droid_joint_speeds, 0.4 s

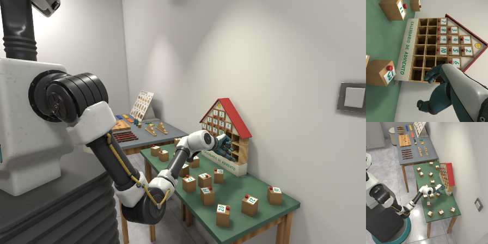R joints 16 16 100 -9 -47 -30, 585 -401 138, 43 -66 -61, 89 42 18, 52, tips 15 13 124, 24 81 125, 6 81 125, -10 40 66, -21 39 59. Torso joints 284. Base. Camera -265 -606 506, 86 45 -24, 46 -89 -2

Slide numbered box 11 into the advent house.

[0.35, -0.40, -0.37, 0.11, 0.16, 0.16, 0.46, 0.000, 0.000, 0.000, 0.000, 0.000, 0.000, 0.000, 0.000, 0.000, 0.000, 0.000, 0.000, 0.000, 0.000, 0.000, 0.000, 0.000, 0.000, 0.000]
